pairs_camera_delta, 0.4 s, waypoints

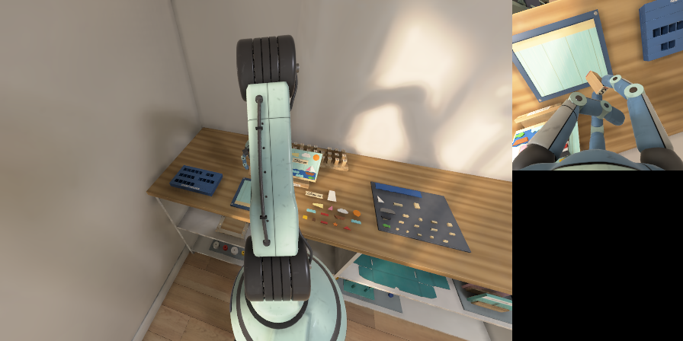R -21 -18 840, -23 77 60, -46 -63 63, 26, tips 0 28 102, 16 7 150, -16 8 150. Base. Head -73 46. Camera 728, 0 -70 -72

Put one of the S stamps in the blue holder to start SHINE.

position x=-122 y=-27 z=+25 rotation rx=+10.6 ry=-24.2 rz=-10.2 grip=-15 thumb thumb_x=+0 thumb_y=+0 thumb_z=-1 index index_x=-4 index_y=+0 index_z=-1 middle middle_x=+4 middle_y=-1 middle_z=-1 | base forward=+0 left=+0 turn_left=+0.0 | head pan=+0.1 tilt=+0.0
